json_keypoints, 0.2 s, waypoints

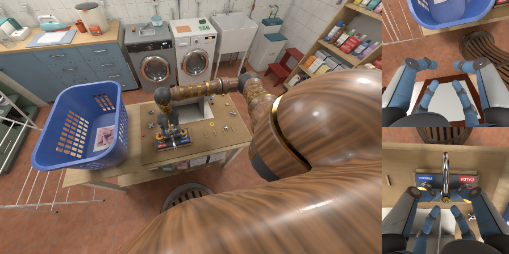R 520 -113 948, -6 2 -100, 85 53 -4, 45, tips 0 -32 179, 32 0 179, 1 33 179, -32 0 178. L 386 480 1306, 0 0 -100, 34 -94 0, 60, tips 0 40 178, 40 0 178, 0 -40 179, -40 0 178. Base. Head -28 58. Camera 96 -30 1658, 46 -25 -85, -47 -88 0
{"right": {"points": [526.9, -115.0, 1067.4, 491.9, -130.3, 949.0, 547.2, -95.5, 946.2], "thumb": [0.0, -32.0, 178.9], "index": [32.2, 0.0, 178.6], "middle": [0.6, 32.9, 179.1], "ring": [-32.2, -0.1, 178.3]}, "left": {"points": [385.6, 480.0, 1426.2, 399.0, 442.0, 1306.4, 372.0, 517.1, 1306.1], "thumb": [0.0, 39.9, 178.5], "index": [39.7, 0.0, 178.4], "middle": [0.0, -39.5, 178.6], "ring": [-39.7, 0.0, 178.4]}, "base": [0.0, 0.0, 0.000], "head": [-0.489, 1.016]}

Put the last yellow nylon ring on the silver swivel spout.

{"right": {"points": [531.3, -128.4, 1107.4, 496.3, -143.7, 989.1, 551.1, -109.2, 986.2], "thumb": [0.0, -31.8, 178.9], "index": [32.7, 0.0, 179.1], "middle": [0.6, 33.3, 178.3]}, "left": {"points": [386.0, 478.7, 1426.1, 398.9, 441.1, 1306.0, 372.5, 516.6, 1306.2], "thumb": [0.0, 39.4, 179.1], "index": [40.5, 0.0, 178.9], "middle": [0.0, -39.8, 178.0], "ring": [-40.5, 0.0, 179.0]}, "base": [0.1, 0.3, 0.000], "head": [-0.480, 1.017]}
